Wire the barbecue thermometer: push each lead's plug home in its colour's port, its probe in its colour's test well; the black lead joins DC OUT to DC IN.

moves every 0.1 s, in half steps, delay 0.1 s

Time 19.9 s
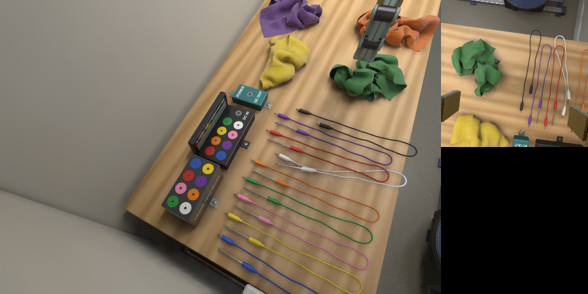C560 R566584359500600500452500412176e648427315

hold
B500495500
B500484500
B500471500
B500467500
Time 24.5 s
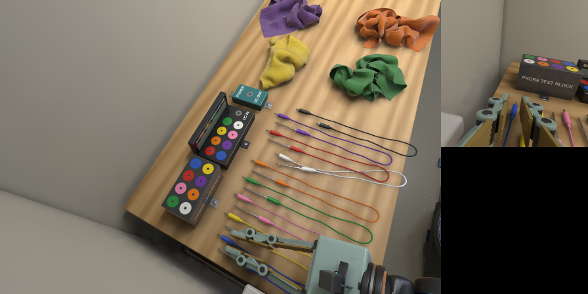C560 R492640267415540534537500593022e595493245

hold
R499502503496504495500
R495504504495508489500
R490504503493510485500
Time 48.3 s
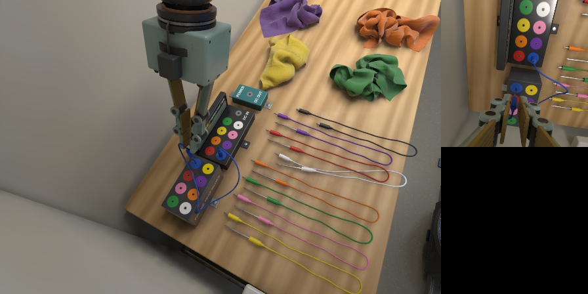C560 R468610318480593468588502453009e595498317

hold
R500502500
R500508500
R500518500
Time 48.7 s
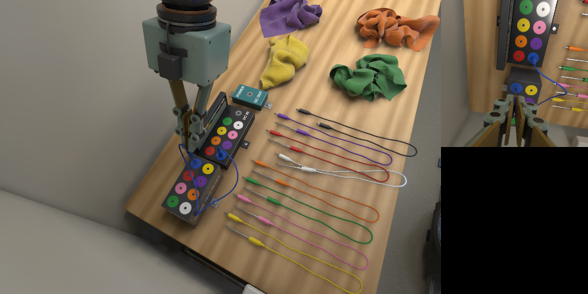C560 R468610318480593468588502453004e595498317

R500532500
R500546500
R500552500
R500558500
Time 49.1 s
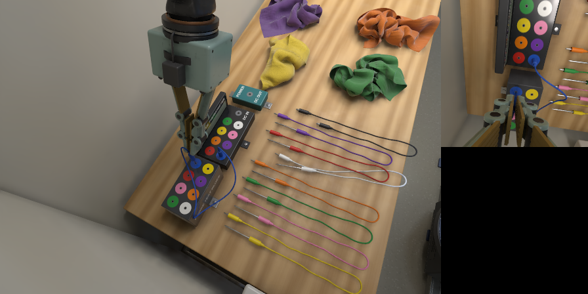C560 R468615318480592467588502453005e594501317

R500548500
R500542500
R500532500
R500534500
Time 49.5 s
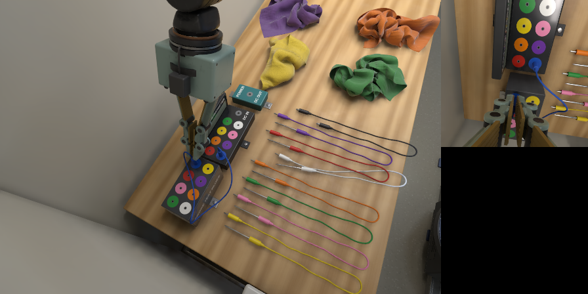C560 R468621318479592466588503453005e593503318

hold
hold
R500518500
R500504500503500497511
R500502500
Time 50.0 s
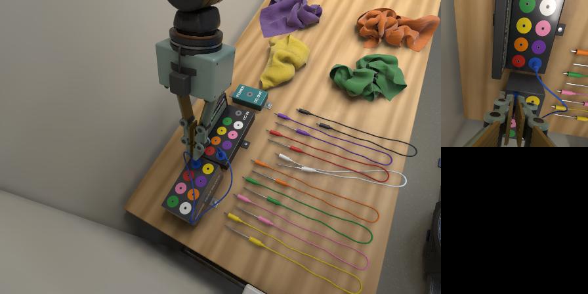C560 R468621318479592466588503453005e593503318

hold
hold
hold
hold
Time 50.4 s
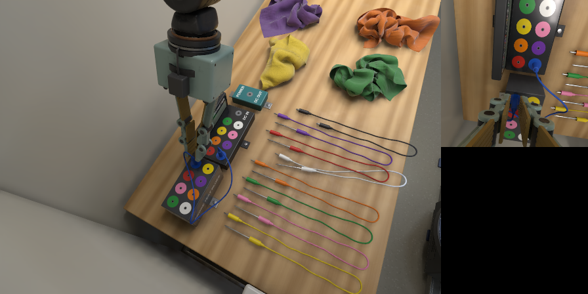C560 R468621318480592467588502453017e593504318

R504488505
R505474511502500499500
R512444519506498500500
R514426525513492502500
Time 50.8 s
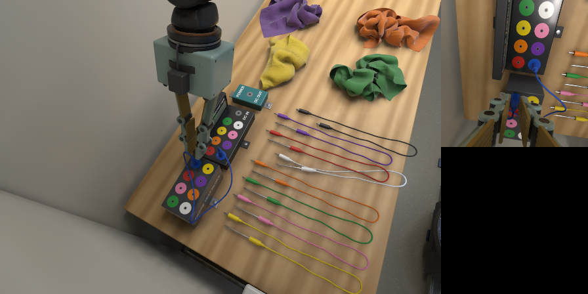C560 R469618319480592467588503453017e594502318

R514428519531478507500
R514452512551464509505
R531476511560462511500
R553486523558464511500
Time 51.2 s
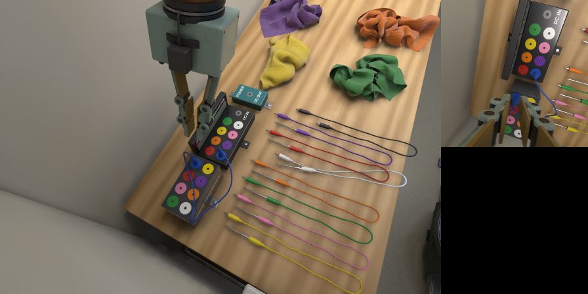C560 R472605324478596483594515469017e599486312

R575488533554466510500
R587492538550468507500
R586494534544472505500
R574496529537478505500
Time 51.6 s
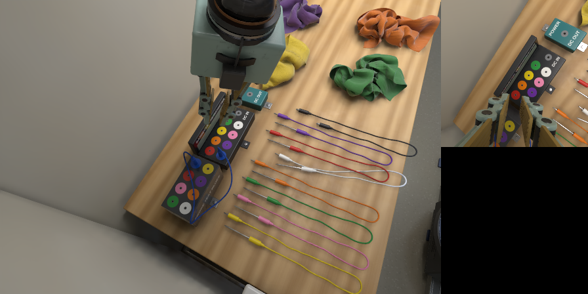C560 R486603330470594513595530501022e611461302

R561500527532482503500
R553498521527486500500
R546500519523488499500
R541502517521488500500
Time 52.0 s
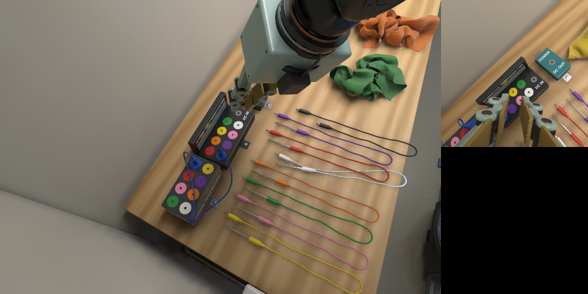C560 R500602336462588529592533523022e620449298

R536500514517490501500
R533500513515492502500
R533500513515490502500
R531502513515490502500
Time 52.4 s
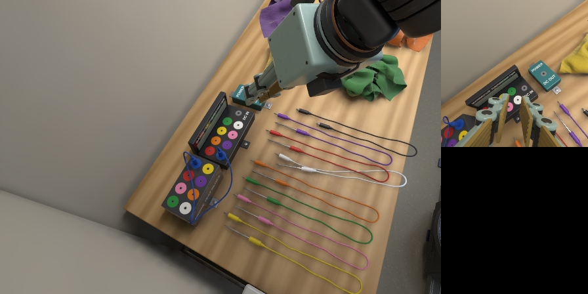C560 R508602339457583536589531534022e623445297

R532500515515492502500
R534500515518492503500
R538500515518490503500
R541500517520488502500
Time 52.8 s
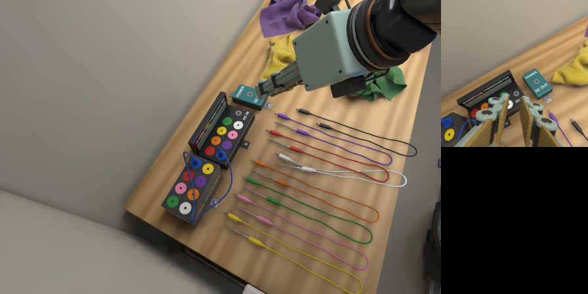C560 R515602343453578542585529544022e626442296

R546502521522486504500
R551508522522486504500
R554514525526484504500
R556526526531480507500
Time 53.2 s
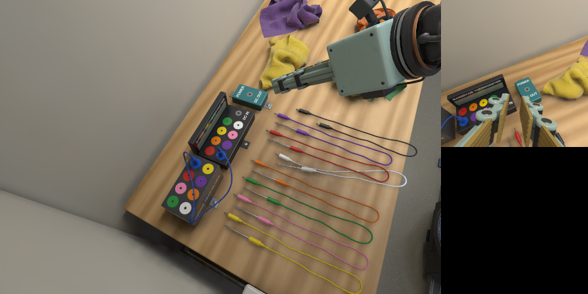C560 R525602346445569547579524556022e628441297

R553542523538476507500
R543558516540474508500
R525570507540474508500
R509582501534480508500
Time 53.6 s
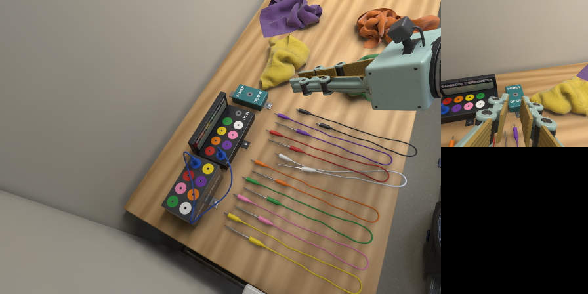C560 R536610351433554552566511574022e620450302

R499590503525486507500
R490600507516492505500
R487602512
R488578508
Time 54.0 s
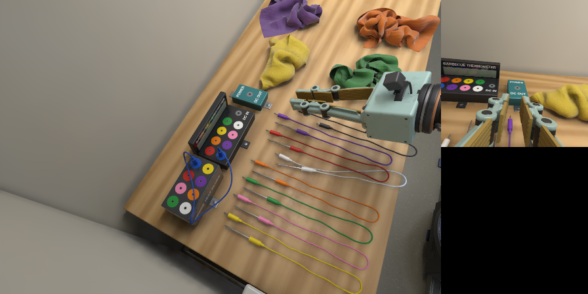C560 R536628351425541552557500582022e603475307

R495544506
R501516502
hold
R500500500
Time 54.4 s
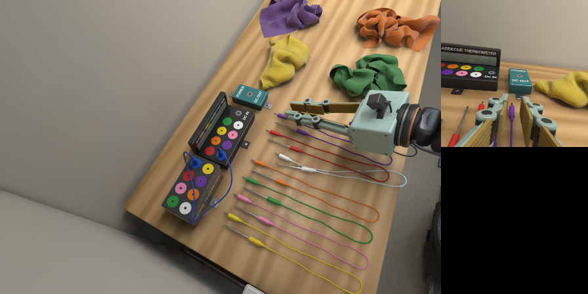C560 R534639353425540552557500582022e597488309

hold
R499502503
R493508504499502498500
R484516509497504499500
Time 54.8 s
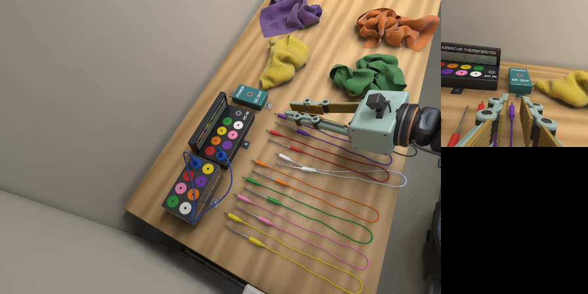C560 R534640353425540552557500582022e597487309

R482522510497504499500
R486524509499504498500
R491522505
R496520501
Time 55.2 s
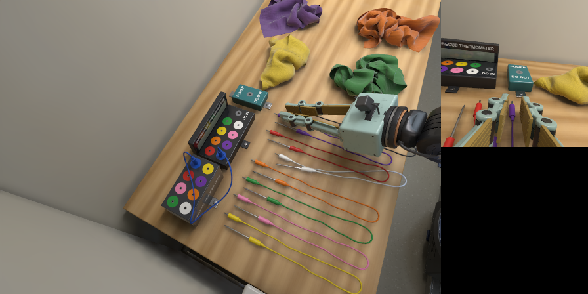C560 R531644355427541554559500581022e596491309

hold
R502504499
hold
R500502500500500500478
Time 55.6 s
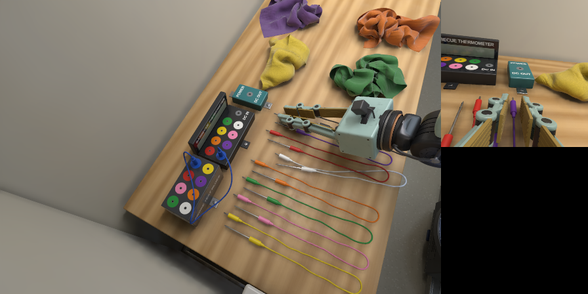C560 R531646355427541554559500581022e595493309

hold
hold
hold
hold
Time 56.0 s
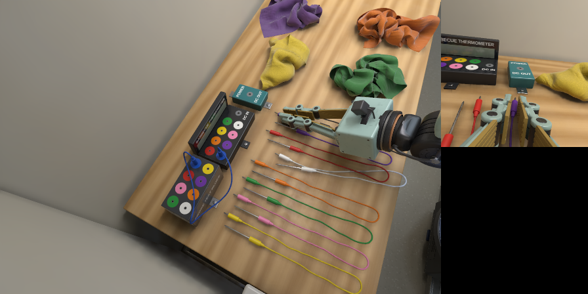C560 R531646355427541554559500581011e595493309

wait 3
R501490502
R501472502498500501500
R500440500494502502500
R498416501485506500500
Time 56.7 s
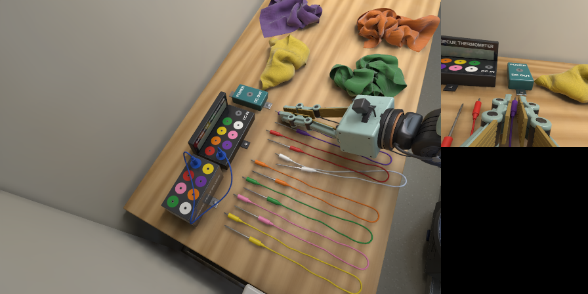C560 R531644355427541554559500581010e596491309

R494418502466516500500
R490432501450522501500
R479442494441526500500
R469444487437526499500
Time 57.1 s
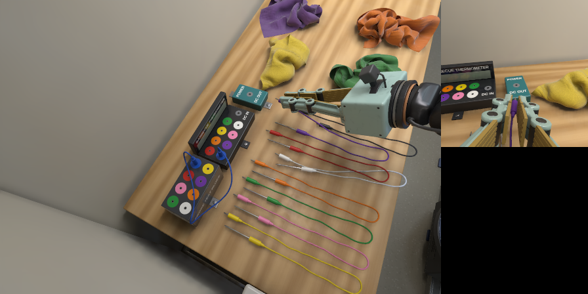C560 R530628355431551552567518572010e607469308

R453452477434526497500
R441458472435526499500
R434468470434526497500
R434474470436526497500
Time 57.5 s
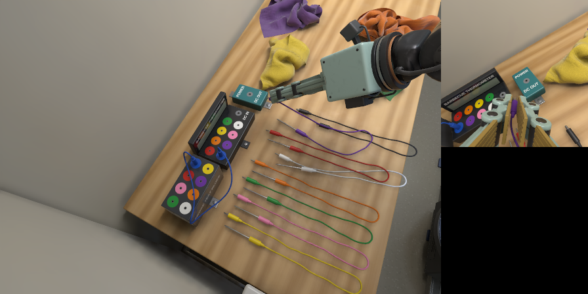C560 R520618351440571537579544542010e620451308

R444484476446520496500
R457492482463512497500
R465494488472512496500
R464494486477510495500
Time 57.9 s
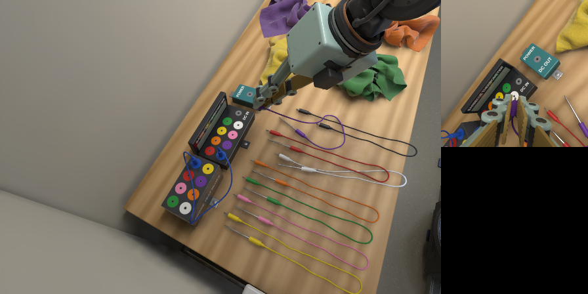C560 R510615346448584517585551510010e622450312

R466496485477510495500
R456496480470514491500
R442496474456522487500
R433498473448524481500
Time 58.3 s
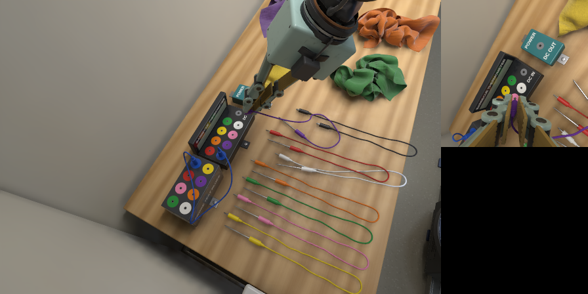C560 R503614342453588506588547493010e620454315

R433500473445524479500
R445506477445522479500
R458516488449522476500
R474540496459518482500
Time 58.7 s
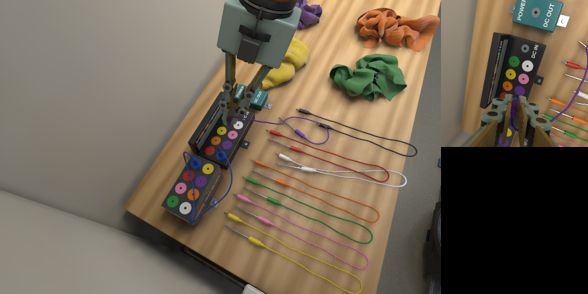C560 R491614337470593481590522463010e610471322

R487572500476510491500
R495582497
R497560499497502503500
R500528500
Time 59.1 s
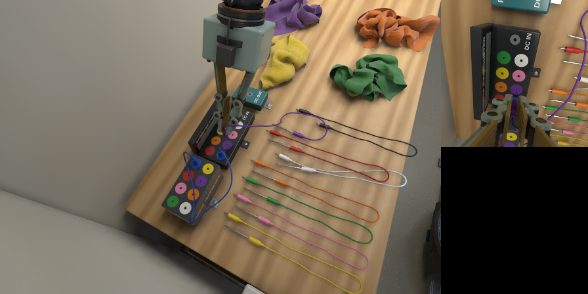C560 R487626337477591465588504453010e602490330

hold
hold
hold
R500502500
